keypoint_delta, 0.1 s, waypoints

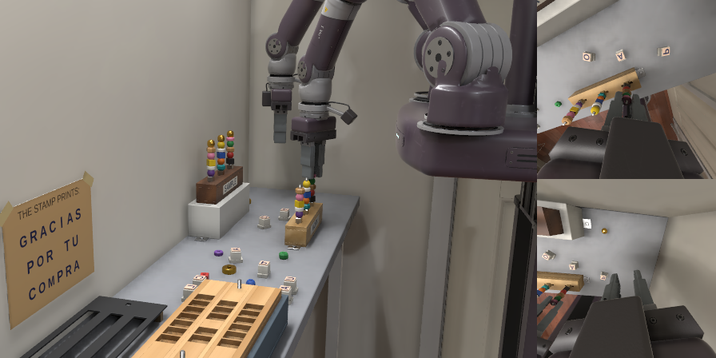R 34 263 1560, 0 100 0, -3 0 100, 26. L 103 304 1356, 0 100 0, 74 0 67, 17. Base. Camera 424, 1 23 97, 100 -2 0

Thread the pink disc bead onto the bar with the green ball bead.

R499500500501500500501500500 L500500501507500504493499492 B500499500
